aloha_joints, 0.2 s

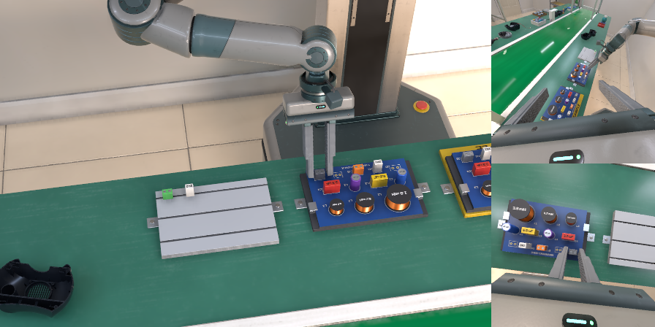R joints 64 56 -86 131 -131 82 77, 517 -262 39, 33 0 -94, -1 -100 0, 27. L joints 43 46 -14 119 -80 85 -1, 547 190 312, 19 -79 -58, -86 -42 29, 128. Torso joints 667. Base. Camera 1511 -536 1306, -63 8 -77, 15 99 -2
[0.743, 0.808, -0.244, 2.075, -1.398, 1.488, -0.024, 1.00, 1.122, 0.978, -1.497, 2.280, -2.289, 1.425, 1.346, 0.21, 0.667, 0.000, 0.000, 0.000]

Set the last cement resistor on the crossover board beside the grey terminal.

[0.743, 0.808, -0.244, 2.076, -1.398, 1.488, -0.024, 1.00, 1.169, 0.995, -1.464, 2.311, -2.219, 1.463, 1.336, 0.21, 0.667, 0.000, 0.000, 0.000]
